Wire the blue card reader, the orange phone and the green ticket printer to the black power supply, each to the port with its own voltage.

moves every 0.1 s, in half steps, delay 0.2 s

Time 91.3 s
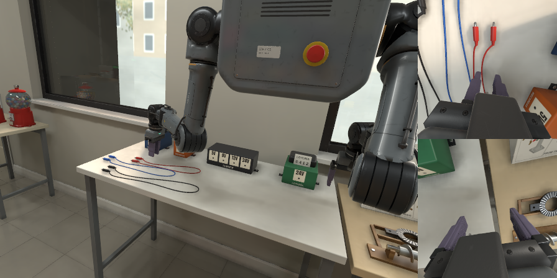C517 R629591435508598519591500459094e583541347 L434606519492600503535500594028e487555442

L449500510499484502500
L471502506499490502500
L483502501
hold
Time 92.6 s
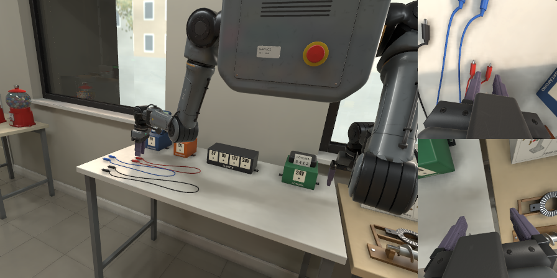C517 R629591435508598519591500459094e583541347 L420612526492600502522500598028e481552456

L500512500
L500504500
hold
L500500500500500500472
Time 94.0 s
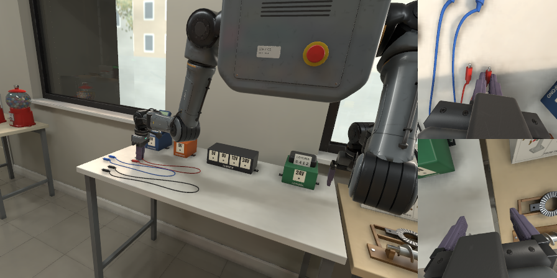C517 R629591435508598519591500459094e583541347 L420616526492600502523500597011e482552456

L518474503500536500500
L524482503500538500500
L528488504500536500500
L530492505500536500500
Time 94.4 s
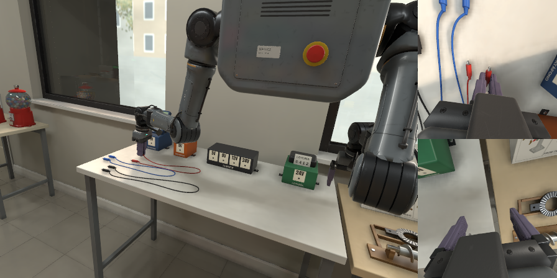C517 R629591435508598519591500459094e583541347 L423610527492600505546500589011e483553453

L532494505500538500500
L534496506500538500500
L536498504500536500500
L536500504500536500500
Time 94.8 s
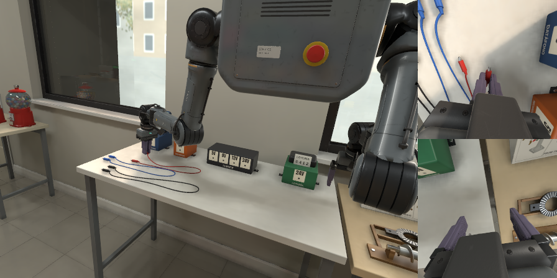C517 R629591435508598519591500459094e583541347 L430608528493600507569500572011e487554451

L536500504500536500500
L534498506500536500500
L534500504500536500500
L536500504501536498500
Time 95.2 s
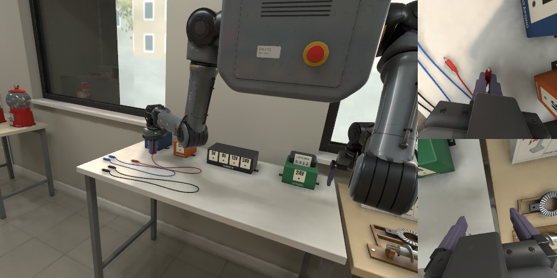C517 R629591435508598519591500459094e583541347 L438607529495600508587500550011e491555449

L536500504500538500500
L536500506500538500500
L536498504500536500500
L536498504500536500500
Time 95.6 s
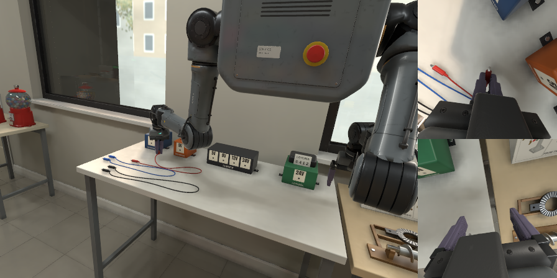C517 R629591435508598519591500459094e583541347 L446608530498600509597500523011e495555447

L536500504500536500500
L536500506500536500500
L535498508500536500500
L535498510500536500500
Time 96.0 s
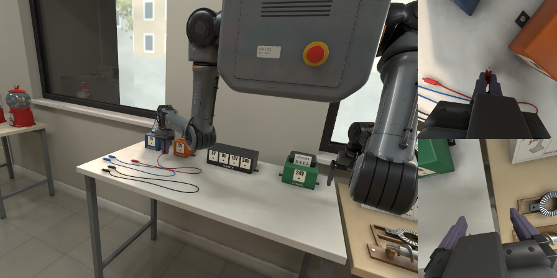C517 R629591435508598519591500459094e583541347 L454607531500600510600500495011e498555447

L533500514500536500500
L529500515498532499500
L521500514498524499500
L512500510501514498500
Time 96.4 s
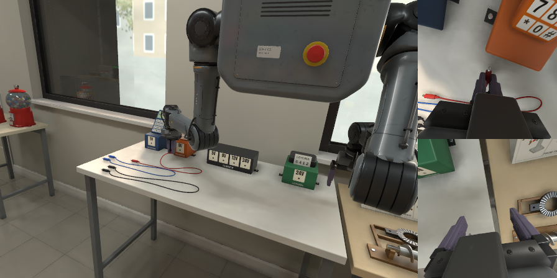C517 R629591435508598519591500459094e583541347 L461607534503600509595500468011e499555448

L507500504501506498500
L504500501500502500500
hold
hold
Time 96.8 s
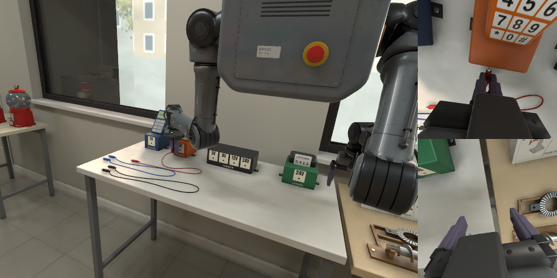C517 R629591435508598519591500459094e583541347 L464607535504600508591500459011e500555450

L507500504
L514502508499500502500
L514502510
L507500511
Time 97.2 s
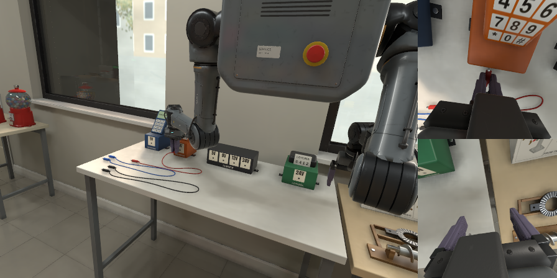C517 R629591435508598519591500459094e583541347 L465607536504600508591500459011e499555449

L508498517
L510498524
L511498526
L512498531
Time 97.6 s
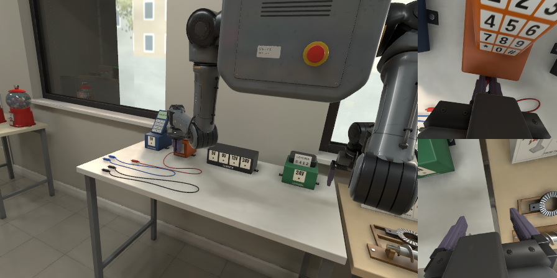C517 R629591435508598519591500459094e583541347 L467607538503600507591500459011e498555451

L509498526
hold
hold
L505498518
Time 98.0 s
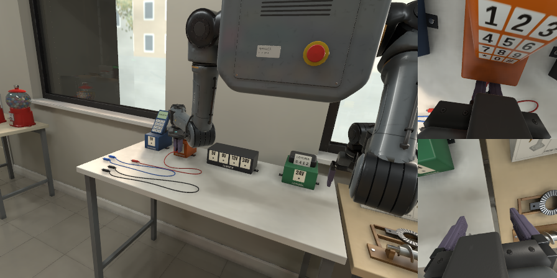C517 R629591434508598519591500459094e583541347 L468607540503600505591500459011e497554453

L503498511
L501498504
L498498499
L498498499
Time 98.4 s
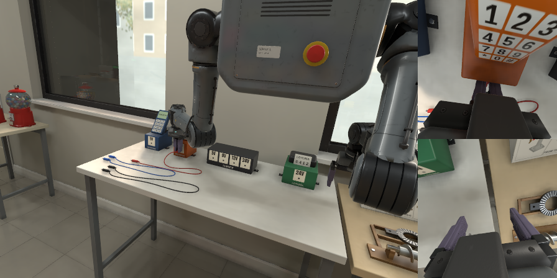C517 R629591435508598519591500459094e583541347 L468608540503600507591500459011e498555452

hold
hold
L498498499502500501517
hold
hold
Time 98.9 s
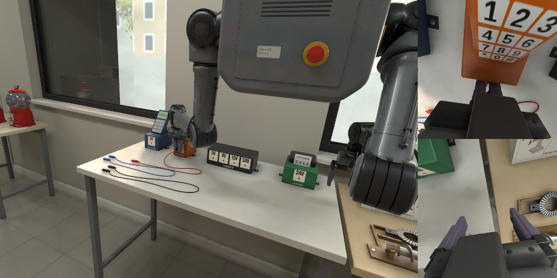C517 R629591435508598519591500459094e583541347 L468608540503600508591501459011e498555451

hold
hold
hold
hold
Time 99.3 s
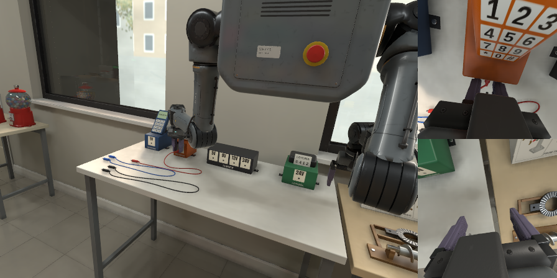C517 R629591435508598519591500459094e583541347 L467607539503600509591501459028e498555451

hold
L497484491
L491472483500498500500
L478478481500486500500
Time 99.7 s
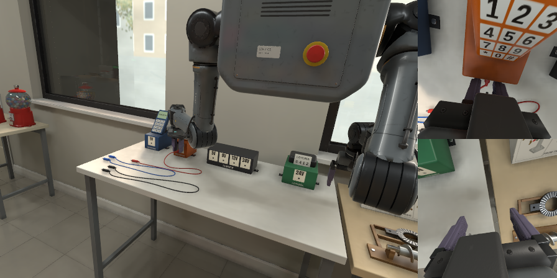C517 R629591435508598519591500459094e583541347 L467606539503600509591501459028e499555450

L470490483498472499500
L467498484501466498500
L467502486500464500500
L467504486500462500500
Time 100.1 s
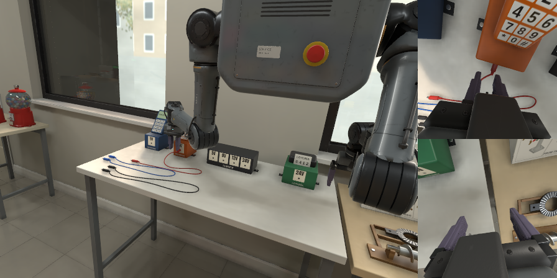C517 R629591435508598519591500459094e583541347 L461603535502600509597500475028e499555449

L462504487500462500500
L462504487500464500500
L467506486500464500500
L467506486500464500500
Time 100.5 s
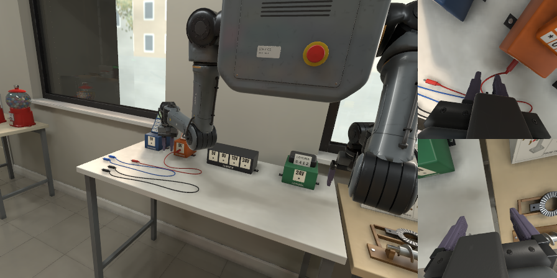C517 R629591435508598519591500459094e583541347 L453604531499600509600500504028e497555447

L465504485500464500500
L464504487500464500500
L467506486500464500500
L467506486500464500500
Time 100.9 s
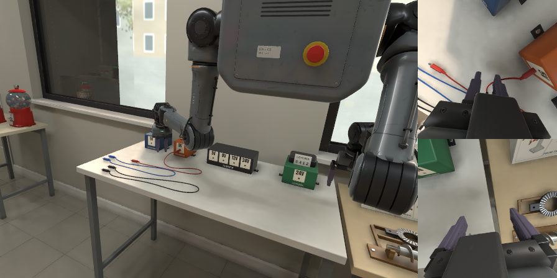C517 R629591435508598519591500459094e583541347 L445605528497600509595500531028e494555446

L465504485500464500500
L465504485500464500500
L465506485500464500500
L467506486500464500500
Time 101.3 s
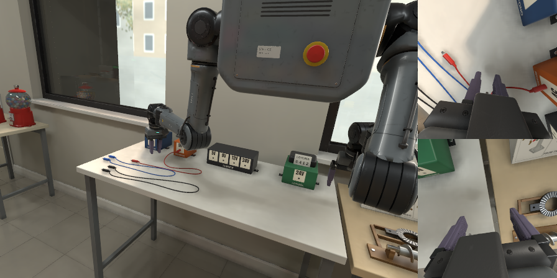C517 R629591435508598519591500459094e583541347 L438606525495600508582500557028e491555446

L467504486500464500500
L464504487500464500500
L465506485500464500500
L467504486500464500500
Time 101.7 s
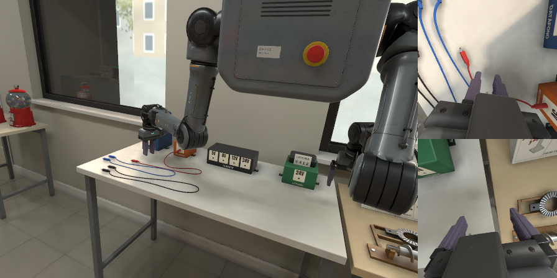C517 R629591435508598519591500459094e583541347 L430607522494600506563499577028e488555447

L467504486499462502500
L467506486499464502500
L467506484500466500500
L472504488500470500500
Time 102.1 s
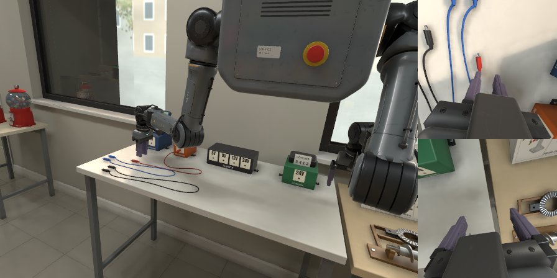C517 R629591435508598519591500459094e583541347 L423608519492600504539500592028e485554448

L479502492500478500500
L489502495500488500500
L496500499
hold
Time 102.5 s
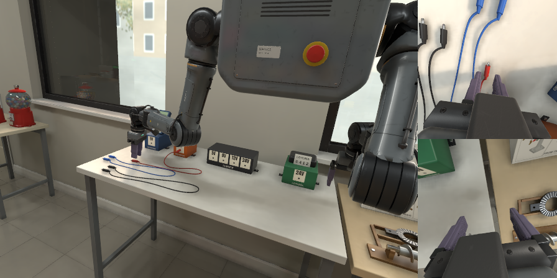C517 R629591435508598519591500459094e583541347 L418609516491600502523500597028e483554449

hold
L500514500
L499530502
L502532501
L502526501
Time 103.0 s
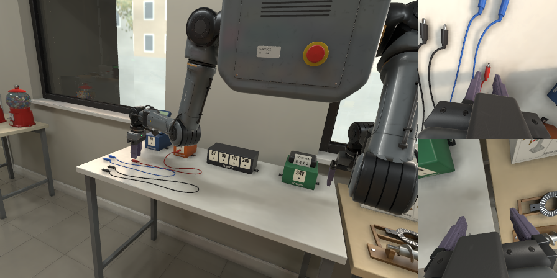C517 R629591435508598519591500459094e583541347 L418611517491600502522500597028e483554450

L500516500
hold
hold
L500500500498500499472
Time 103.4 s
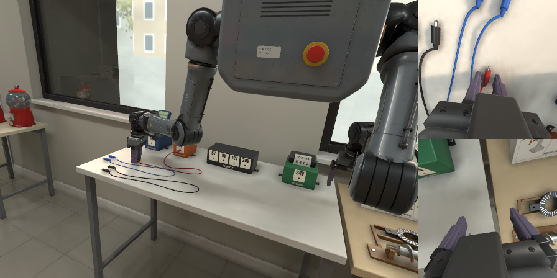C517 R629591435508598519591500459094e583541347 L418616517491600502522500597028e484554451

L501500498
hold
hold
hold
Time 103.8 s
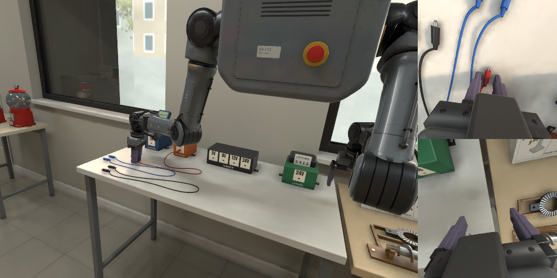C517 R629591435508598519591500459094e583541347 L418616517491600502523500597027e484554451

hold
hold
hold
L504482501500508500500
L510466501500518500500
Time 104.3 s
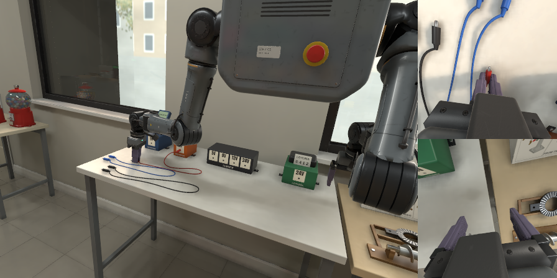C517 R629591435508598519591500459094e583541347 L418616517491600502523500597011e484554451

L525466499500526500500
L545474497500532500500
L560484495501536498500
L564492496501536498500
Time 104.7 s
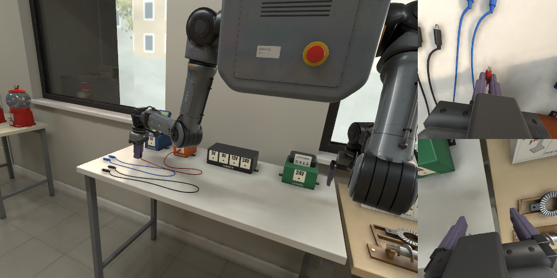C517 R629591435508598519591500459094e583541347 L424609516491600503540500591011e486555446

L566498497500536500500
L566500495500536500500
L568500495500538500500
L568500495500536500500
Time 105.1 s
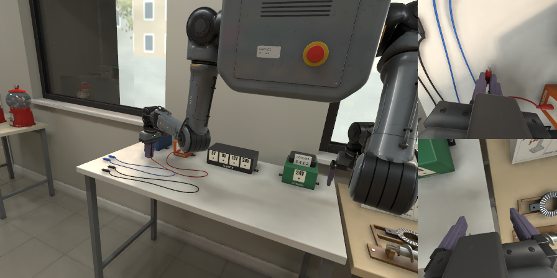C517 R629591435508598519591500459094e583541347 L438608515493600506564500577011e493556438

L568500497500536500500
L568500495501536498500
L568500495501536498500
L568500495500536500500
